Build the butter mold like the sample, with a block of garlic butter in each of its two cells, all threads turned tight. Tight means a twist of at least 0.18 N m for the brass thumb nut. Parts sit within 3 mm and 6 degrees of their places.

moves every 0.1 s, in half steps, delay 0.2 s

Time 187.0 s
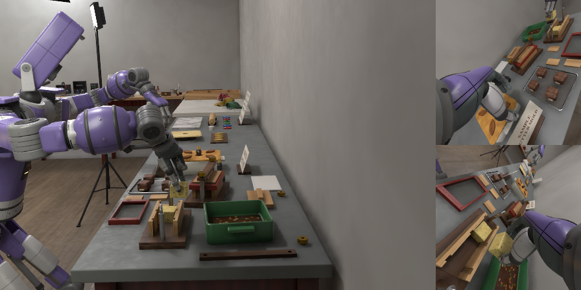C512 R468587543534594499500500600044t515515625i524574625m506574625r490542556e385547513 L435567692500600500415500552054t515488625i524419625m507419625r490460566e360547745

B488491500
B495496500
hold
hold
hold
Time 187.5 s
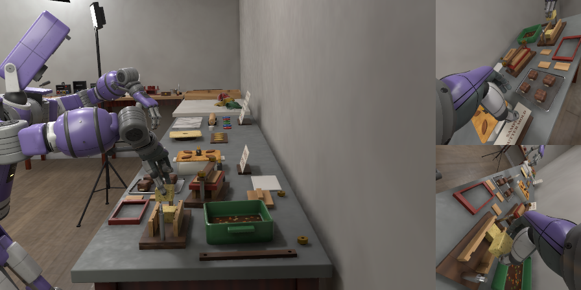C512 R461587538534594499500500600044t515515625i524574625m506574625r490542556e376547506 L427567686500600500415500552054t515488625i524419625m507419625r490460566e350547737

hold
R496528500
R494552500
R496548498
R498520498
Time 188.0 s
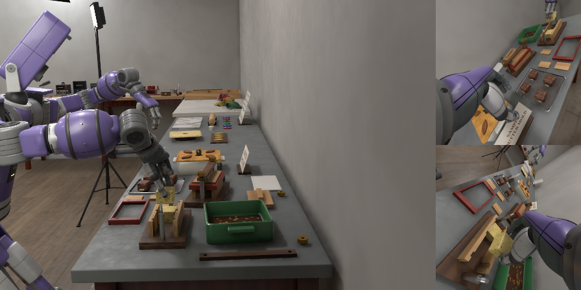C512 R461591538534594499500501600044t515515625i524574625m506574625r490542556e376548506 L428567686500600500415500552054t515488625i524419625m507419625r490460566e351547738

R500506500
R500504500
R500504500
hold
hold
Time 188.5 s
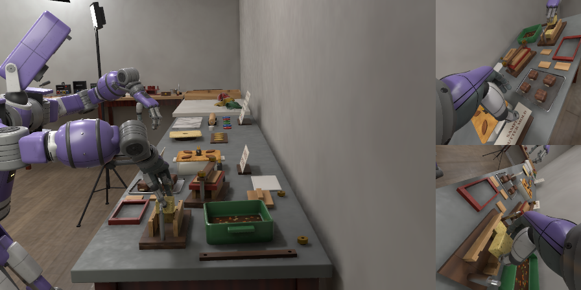C512 R461595538534594499500501600044t515515625i524574625m506574625r490542556e375551505 L428567686500600500415500552054t515488625i524419625m507419625r490460566e350547738

R500498500
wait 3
R500508500498498504500
R502516498498498508500t501512498i499496500m499495498r500501500
R502526498
R502532500500500504500
